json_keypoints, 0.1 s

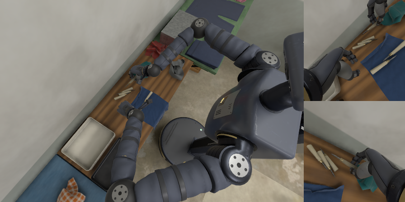R 622 -40 71, 13 7 -99, 98 -13 12, 10, tips 16 36 123, 24 62 124, 6 62 124, -11 43 56, -22 42 51. L 518 170 87, -1 -7 -100, -97 24 0, 27, tips 15 -26 124, 24 -68 125, 7 -68 126, -10 -40 66, -21 -39 59. Base. Camera 311 347 876, 14 -35 -92, -85 -52 7
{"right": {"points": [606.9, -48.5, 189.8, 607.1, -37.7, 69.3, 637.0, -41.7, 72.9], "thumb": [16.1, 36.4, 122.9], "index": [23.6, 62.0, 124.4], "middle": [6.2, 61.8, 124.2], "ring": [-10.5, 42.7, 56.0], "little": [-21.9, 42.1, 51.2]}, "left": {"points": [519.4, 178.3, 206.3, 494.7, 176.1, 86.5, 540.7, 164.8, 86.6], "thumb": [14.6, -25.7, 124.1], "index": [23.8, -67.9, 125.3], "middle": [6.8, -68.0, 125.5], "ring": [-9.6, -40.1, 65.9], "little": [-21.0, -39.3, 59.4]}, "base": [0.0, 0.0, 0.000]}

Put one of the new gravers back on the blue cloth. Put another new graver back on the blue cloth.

{"right": {"points": [576.0, -58.6, 193.9, 585.9, -47.3, 74.5, 605.6, -48.9, 77.6], "thumb": [16.6, 42.1, 121.0], "index": [23.3, 59.5, 123.7], "middle": [6.0, 59.4, 123.3], "ring": [-10.8, 42.9, 55.7], "little": [-21.3, 41.3, 51.5]}, "left": {"points": [538.5, 182.6, 206.0, 512.7, 179.6, 86.4, 558.3, 165.8, 86.4], "thumb": [14.7, -25.4, 124.1], "index": [23.7, -68.0, 125.3], "little": [-21.6, -39.3, 58.8]}}
